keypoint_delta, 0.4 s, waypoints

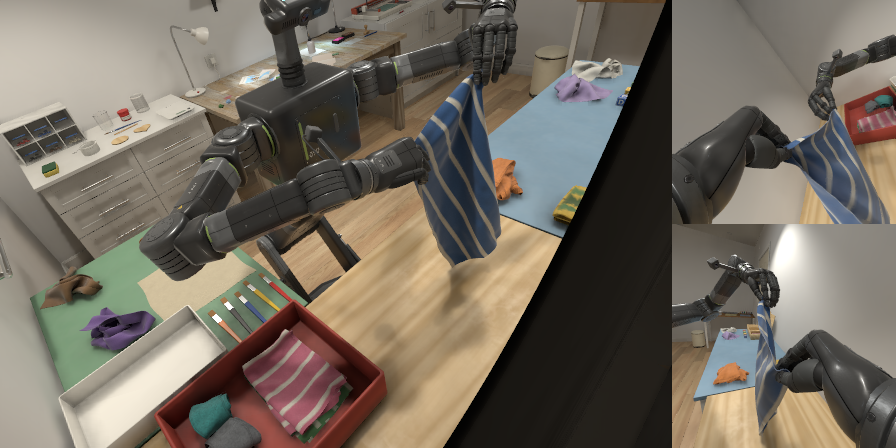R 72 412 637, 33 69 65, 87 -49 8, 0, tips 14 41 125, 21 51 126, 4 50 126, -13 47 122, -27 49 109. L 232 317 764, -20 84 -50, 31 54 79, 0, tips 13 -41 125, 19 -51 126, 4 -50 126, -12 -47 122, -27 -49 109. Base. Camera 1619, -11 64 76, 99 17 0

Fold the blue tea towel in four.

R497477515507524463507525465t504522491i498487494m501493497r500500500l500500500 L497508507516506505518502496t504477490i501515494m501509495r500500500l500500500 B500500500
